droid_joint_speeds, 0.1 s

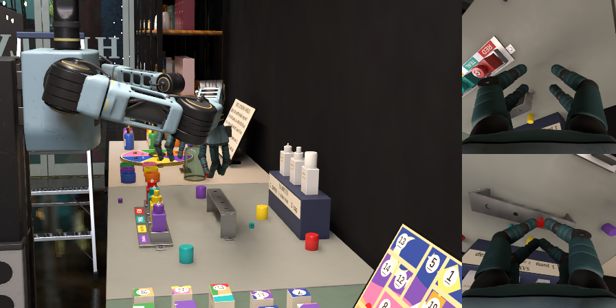R joints 73 -3 -78 79 -112 96 150, 435 105 146, 6 4 -100, -32 95 2, 8, tips 19 -9 130, 19 15 131, -19 5 130, -19 -5 130. L joints 116 93 -122 135 -96 86 99, 330 330 150, 0 0 -100, 55 83 0, 36, tips 19 26 131, 19 -26 131, -19 -26 131, -19 26 131. Torso joints 797. Base. Camera 171 -1573 523, 18 97 -19, 98 -18 2

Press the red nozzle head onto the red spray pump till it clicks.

[0.00, -0.01, -0.01, -0.02, 0.00, -0.01, 0.00, 1.00, 0.000, 0.000, 0.000, 0.000, 0.000, 0.000, 0.000, 0.000, 0.000, 0.000, 0.000, 0.000, 0.00, -0.01, 0.00, 0.00, 0.00, 0.00, 0.00, 0.68, 0.000, 0.000, 0.000, 0.000, 0.000, 0.000, 0.000, 0.000, 0.000, 0.000, 0.000, 0.000, 0.000, 0.000, 0.000, 0.00]
